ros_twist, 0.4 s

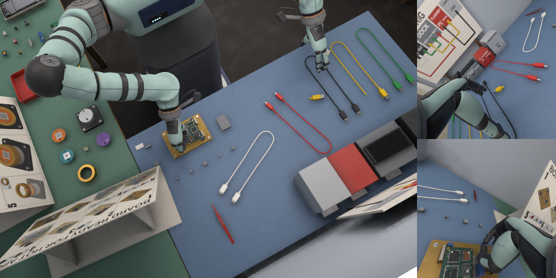R 526 -153 42, 13 10 -99, 83 -55 6, 0, tips 15 29 90, 15 47 92, 5 37 58. L 492 305 104, -1 0 -100, -100 0 1, 81, tips 13 10 103, 18 -89 104, 3 -90 105. Base. Camera 846 -132 1000, -29 5 -95, 46 88 -10

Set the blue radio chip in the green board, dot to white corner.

right_twist: {linear: {x: -0.053, y: 0.045, z: -0.012}, angular: {x: 0.04, y: 0.01, z: 0.74}}
right_gripper: {position: 0.000}
right_thumb: {thumb_x: -0.004, thumb_y: -0.002, thumb_z: 0.001}
right_index: {index_x: 0.001, index_y: -0.002, index_z: -0.001}
right_middle: {middle_x: 0.000, middle_y: 0.000, middle_z: 0.000}
left_twist: {linear: {x: 0.000, y: 0.000, z: 0.000}, angular: {x: 0.00, y: 0.00, z: 0.00}}
left_gripper: {position: 0.081}
left_thumb: {thumb_x: 0.000, thumb_y: 0.000, thumb_z: 0.000}
left_index: {index_x: 0.000, index_y: 0.000, index_z: 0.000}
left_middle: {middle_x: 0.000, middle_y: 0.000, middle_z: 0.000}
cmd_vel: {linear: {x: 0.000, y: 0.000}, angular: {z: 0.000}}
